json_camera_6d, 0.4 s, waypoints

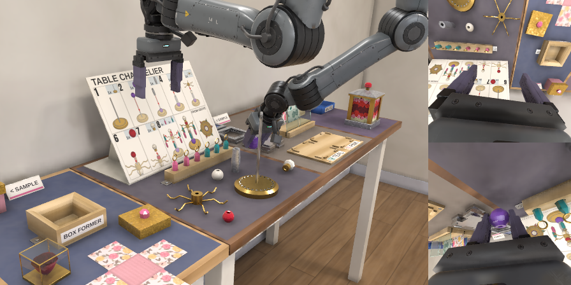R 124 -3 1287, -26 58 77, -91 12 -40, 41. L -133 -127 987, -6 92 38, -72 22 -66, 94. Base. Camera 483, 3 -94 -34
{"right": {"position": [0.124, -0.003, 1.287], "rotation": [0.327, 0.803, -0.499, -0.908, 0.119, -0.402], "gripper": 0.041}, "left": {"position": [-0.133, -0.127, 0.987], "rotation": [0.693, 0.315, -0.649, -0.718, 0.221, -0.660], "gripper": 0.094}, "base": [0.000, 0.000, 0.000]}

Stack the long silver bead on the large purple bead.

{"right": {"position": [0.123, -0.064, 1.215], "rotation": [0.521, 0.764, -0.382, -0.756, 0.205, -0.622], "gripper": 0.031}, "left": {"position": [-0.103, -0.105, 1.011], "rotation": [0.459, 0.461, -0.759, -0.882, 0.136, -0.451], "gripper": 0.042}, "base": [0.000, 0.000, 0.000]}
